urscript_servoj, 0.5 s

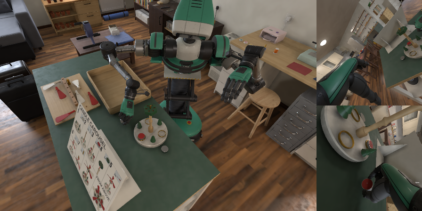R joints 98 86 -93 127 41 -63 28, 519 -367 35, 14 -48 -87, 96 28 0, 20, tips 15 22 124, 15 69 125, 7 45 63, -10 43 56, -22 42 51. L joints 78 38 -20 114 63 -90 1, 556 149 309, 42 -6 -90, -65 67 -35, 96, tips 15 12 123, 21 -106 124, 4 -106 125, -13 -107 122, -28 -104 102. Torso joints 153. Base. Camera 1109 -154 834, -67 -2 -74, -5 100 2
servoj([1.7154, 1.4932, -1.6171, 2.2138, 0.7094, -1.1029, 0.4933]) # right
rq_move(201) # right
set_thumb([0.015, 0.022, 0.124]) # right
set_index([0.015, 0.069, 0.125]) # right
set_middle([0.007, 0.045, 0.063]) # right
set_ring([-0.010, 0.043, 0.056]) # right
set_little([-0.022, 0.042, 0.051]) # right
servoj([1.3678, 0.6658, -0.3514, 1.9968, 1.1053, -1.5764, 0.0103]) # left
rq_move(0) # left
set_thumb([0.015, 0.012, 0.123]) # left
set_index([0.021, -0.106, 0.124]) # left
set_middle([0.004, -0.106, 0.125]) # left
set_ring([-0.013, -0.107, 0.122]) # left
set_little([-0.028, -0.104, 0.102]) # left
set_torso([0.153])
set_base([0.000, 0.000, 0.0000])

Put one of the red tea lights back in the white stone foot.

servoj([1.7283, 1.5374, -1.5795, 2.1306, 0.9787, -0.9809, 0.3824]) # right
rq_move(242) # right
set_thumb([0.016, 0.034, 0.122]) # right
set_index([0.016, 0.058, 0.122]) # right
set_middle([0.007, 0.045, 0.062]) # right
set_little([-0.021, 0.042, 0.051]) # right
